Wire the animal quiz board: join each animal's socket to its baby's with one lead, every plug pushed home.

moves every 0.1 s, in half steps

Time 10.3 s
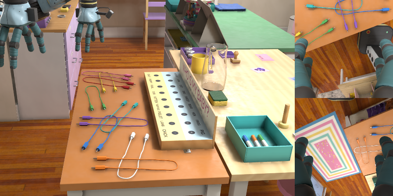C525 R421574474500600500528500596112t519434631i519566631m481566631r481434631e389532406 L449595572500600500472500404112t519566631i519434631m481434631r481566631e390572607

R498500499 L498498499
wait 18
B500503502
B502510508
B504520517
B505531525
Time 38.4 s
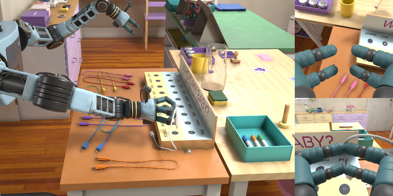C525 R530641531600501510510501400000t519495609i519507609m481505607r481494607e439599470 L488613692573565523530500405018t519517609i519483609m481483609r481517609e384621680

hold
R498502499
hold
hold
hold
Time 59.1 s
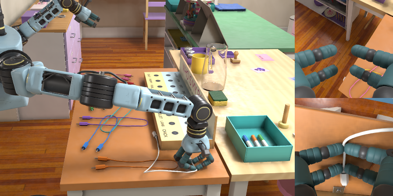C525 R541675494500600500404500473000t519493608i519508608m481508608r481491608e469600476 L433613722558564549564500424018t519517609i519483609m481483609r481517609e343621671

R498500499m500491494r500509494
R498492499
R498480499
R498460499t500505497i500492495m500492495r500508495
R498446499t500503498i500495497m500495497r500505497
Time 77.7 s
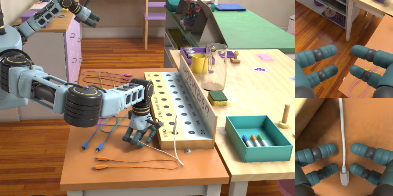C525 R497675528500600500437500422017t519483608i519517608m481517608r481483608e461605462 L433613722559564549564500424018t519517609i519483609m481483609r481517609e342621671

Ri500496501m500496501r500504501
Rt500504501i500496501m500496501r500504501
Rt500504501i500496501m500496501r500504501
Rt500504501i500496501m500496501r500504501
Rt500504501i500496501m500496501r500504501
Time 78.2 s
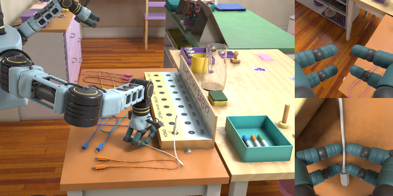C525 R497675528501600500437501422003t519491608i519510608m481510608r481490608e461605462 L433613722558564549564500424018t519517609i519483609m481483609r481517609e342621671

Rt500504501i500496501m500501501r500499501
Rt500504501i500496501
Rt500504501i500496501
Ri500500501
Rt500502499i500497498m500496499r500504499
Rt500504497i500493495m500492496r500508496
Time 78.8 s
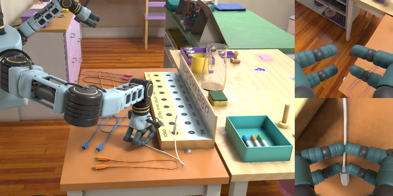C525 R498675528501600500437501422000t519495609i519509609m481510608r481490608e461605462 L433614722559564549564500424018t519517609i519483609m481483609r481517609e342621671

Rt500505495i500489492m500490493r500510493
Ri500490493m500491494r500509494
R499504496
R499500496
R499490496
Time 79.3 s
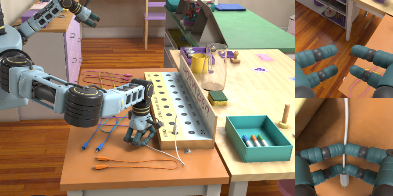C525 R497675528500600500437500422000t519495608i519507608m481508607r481492607e461605462 L433614722558564549564500424018t519517609i519483609m481483609r481517609e342621671

R499480496
R498460499t500505497i500492495m500494496r500507496
R498448499t500503499i500495498m500496498r500504498
R498454501i500496498m500497498r500503498
Rm500497498
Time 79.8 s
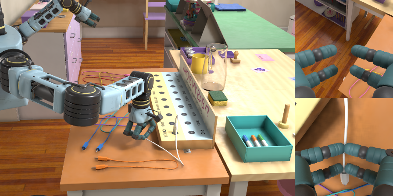C525 R497668528500600500437500422000t519495609i519508608m481509608r481491608e460603461 L433613722558564549564500424018t519517609i519483609m481483609r481517609e342621671

hold
hold
hold
hold
R499450498511492501500
R501406498525484500500
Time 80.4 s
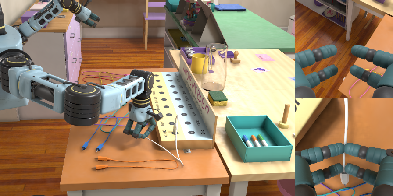C525 R497666528500600501438501422000t519495609i519508608m481509608r481491608e460603461 L433613722558564549564500424018t519517609i519483609m481483609r481517609e342621671

R504384499540474496500
R506392500551468490500t500503497i500494497m500495497r500505497
R512410505556464485500t500504497i500493496m500494496r500506496
R519422509559466480500t500505496i500492495r500507495
R524430514559468474500m500493495r500508495
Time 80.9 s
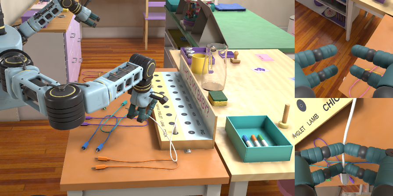C525 R499645529503594534457532416000t519494609i519507608m481509608r481491608e451600450 L433613722558564549564500424018t519517609i519483609m481483609r481517609e342621671

R530438519559472466500t500506495i500491494m500492494r500509494
R535446524558476460500t500507495m500491494
R538452527556480454500i500490493
R542460532553484449500
R544468534547490444500
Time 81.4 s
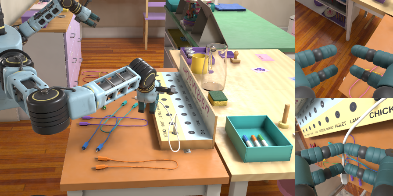C525 R507633535517570569486571431000t519494609i519507608m481508608r481492608e443600444 L433613722558564549564500424018t519517609i519483609m481483609r481517609e342621671

R545478538542496439500
R546486540539502436500
R546496542534506433500
R544500542528512435500
R538504535519514447500
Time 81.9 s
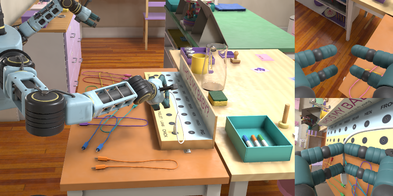C525 R518630544541537583522585452000t519494609i519507608m481508608r481492608e442601444 L433613722558564549564500424018t519517609i519483609m481483609r481517609e342621671

R526504526511512462500
R514502523507510473500
R511502520505508478500t500506496i500492495m500493495r500507495
R512502515503508479500t500504497i500494497m500496497r500504497e518506512
R516502514501510479500i500495498m500497498e520504513
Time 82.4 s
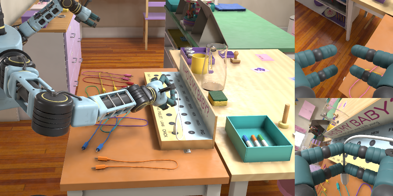C525 R522630549553523582536582454000t519494609i519507609m481508608r481492608e445602446 L433613722558564549564500424018t519517609i519483609m481483609r481517609e342621671

R519500518500512475500i500495497e527490522 Le501498502
R530502534497520464500r500504497e547484537
R541498547493528450500t500504497m500496497e568478561 Le506506500
R553500558485536444500i500494496m500495497r500505497e581480580
R555502558477542446500t500505496i500493495m500494496r500506496e580484592
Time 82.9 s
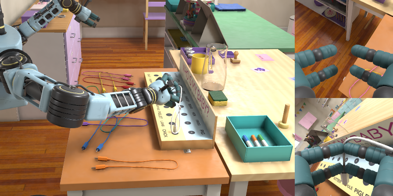C525 R528630555566510574548571448000t519494610i519507609m481509608r481492609e455600454 L433613722558564549564500424018t519517609i519483609m481483609r481517609e343621671

R550502557468544451500t500506495i500492494m500493495r500507495
R541504551462546456500i500491494m500492494r500508494
R532506543455546462500t500507495i500490493m500491494r500509494
R524512535450546468500e546498595
R515518525445544473500m500491494e536502590
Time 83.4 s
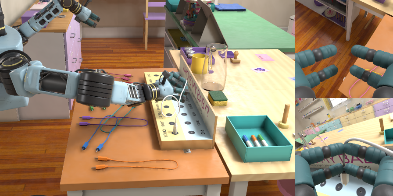C525 R539630565586500550547538420000t519495609i519507609m481508608r481492608e468597474 L433613722558564549564500424018t519517609i519483609m481483609r481517609e343621671

R509532518444540478500e531512585
R503554512452532484500r500509493e524518581 Le502500499
R500568506464524489500
R496556501478514494500t500506495i500492494m500493495r500507494
Rt500505496i500493495m500494496r500506495
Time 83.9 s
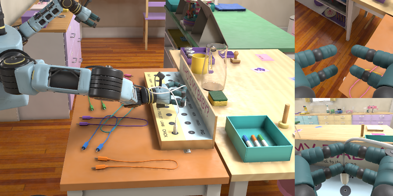C525 R541639568596500529529503404000t519495609i519507609m481508608r481492609e473600489 L433614722558564549564500424018t519517609i519483609m481483609r481517609e343621671

R498508499t500503498i500495497m500497498r500504497
hold
hold
R500506500t500504497
R501514502
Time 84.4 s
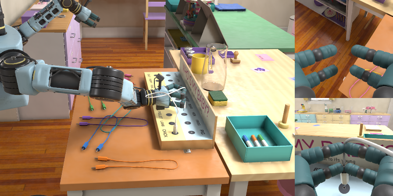C525 R541642568596500527527500404000t519494610i519507609m481508609r481491609e473601490 L433613722558564549564500424018t519517609i519483609m481483609r481517609e343621671

R502516501
R502516501
R504512501
R502510501
R504510499
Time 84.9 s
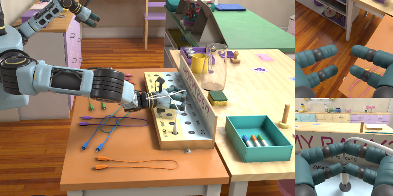C525 R542645569596500527527500404000t519494610i519507609m481508609r481491609e473602492 L433613722558564549564500424018t519517609i519483609m481483609r481517609e343621671

R504510499
R501510498
R499510496
R498510494
R498514492m500495497
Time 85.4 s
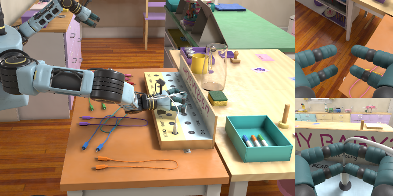C525 R542647569596500527527500404000t519494610i519507609m481509609r481491609e473603492 L433613722558564549564500424018t519517609i519483609m481483609r481517609e343621671

R498518494t500505496i500493495m500494496r500506496
R498522494
R499522496t500506495i500492494m500493495r500508495
R499524496t500507495i500491493m500492494r500509494
R499526498t500506496i500492494m500493495r500508495
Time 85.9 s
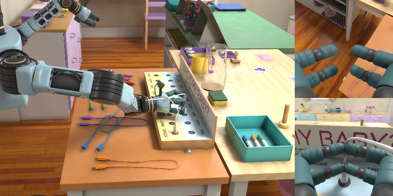C525 R542649568596500527527500404000t519495609i519507609m481508608r481492609e473605493 L433613722559564549564500424018t519517609i519483609m481483609r481517609e343621671

R501528498t500504497i500495497m500496497r500504497
Rt500503498m500497499
Rr500502499
Rr500502498
hold
Rm500497498
hold
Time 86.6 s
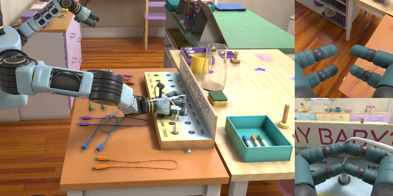C525 R542650568596500527527500404000t519494610i519507609m481508608r481492608e473605493 L433613722559564549564500424018t519517609i519483609m481483609r481517609e343621671

R499514498r500503498
R499504498
R499500498t500502498i500497498m500498499r500502499
R499498498t500496499i500502499m500503500r500497500
Rt500490500i500508500m500508501r500492501
Rt500489500i500510500m500509501r500490501
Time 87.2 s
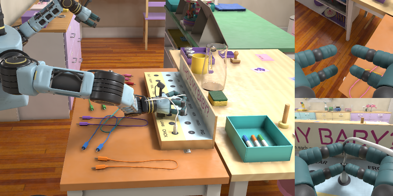C525 R542650568596501527527500404002t519491609i519509609m481510608r481490608e473605492 L433614722558565549564500424018t519517609i519483609m481483609r481517609e343621671

Rm500509501r500491501
Rr500495500
Rm500502500r500498500
hold
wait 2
R491496496t500497500i500503500m500502500r500498500
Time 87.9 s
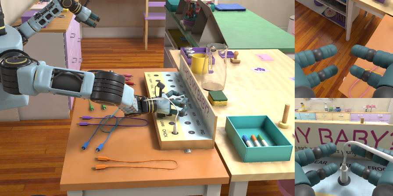C525 R542650568596500527527500404019t519483609i519517609m481518609r481482609e473605492 L433613722558564549564500424018t519517609i519483609m481483609r481517609e343621671

R481492493t500494500i500506500m500505500r500495500
R469482492500500506500t500494500i500506500m500506500r500494500
R461474492497500511500i500505500m500505500
R451468494495502520500t500495502i500505502m500505502r500495502
R443466496493502527500
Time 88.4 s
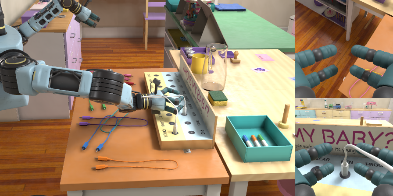C525 R536646567596506527527500404032t519476610i519524609m481524609r481476609e473602488 L433613722558564549564500424018t519517609i519483609m481483609r481517609e343621671

R433470497490500534500t500491507i500510507m500510507r500490507e492456471
R424474495489500538500t500496503i500505504m500505504r500495504
R418478495490500540500t500487513i500514514m500514514r500486514
R415482494488500540500t500492507i500508507m500508507r500491507
R419488492488500540500t500487514i500516516m500514515r500486515
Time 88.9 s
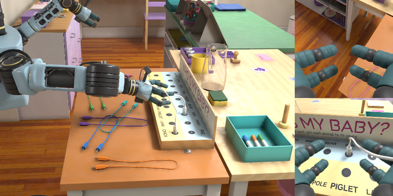C525 R523642566592529525526500404055t519464620i519535619m481535619r481465620e471594482 L433613722558564549564500424018t519517609i519483609m481483609r481517609e343621671

R426492493489500538500t500492509i500510511
R448496493493500527500i500508509
Ri500502503r500498503
Ri500499500
R498500499
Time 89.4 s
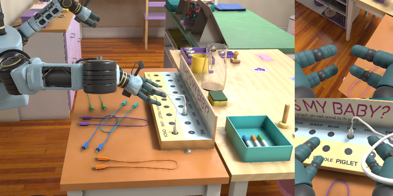C525 R511641565585548523527500404077t519454631i519547632m481546631r481454631e470591480 L433613722558564549564500424018t519517609i519483609m481483609r481517609e343621671

hold
R498500499
R491502506t500502500i500499500m500498500r500502500
R481504522t500507500i500491500m500490500r500510500
R469506546t500504496i500496496m500496496r500504496
R458508567t500502498i500499499m500499499r500501499
